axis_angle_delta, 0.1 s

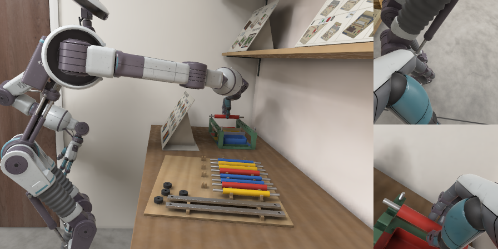R 966 111 949, 4 12 -99, 34 93 13, 18, tips 21 39 153, 33 77 155, 9 77 155. L -4 355 619, -53 33 -78, -1 92 40, 119, tips 21 14 152, 30 -130 154, 6 -130 154. Base. Camera -14 -1360 1280, 42 88 -23, 91 -42 6

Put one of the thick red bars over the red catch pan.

right position: 0.1 0.0 -0.6; rotation: -0.29 -0.77 -0.56 0.1; gripper: 0.3; thumb: 0.1 2.0 -0.6; index: -0.1 -1.0 -0.3; middle: -0.1 -0.9 -0.4
left position: 0.0 0.0 0.0; index: 0.0 0.0 0.0; middle: 0.0 0.0 0.0
base: 0.0 0.0 0.0
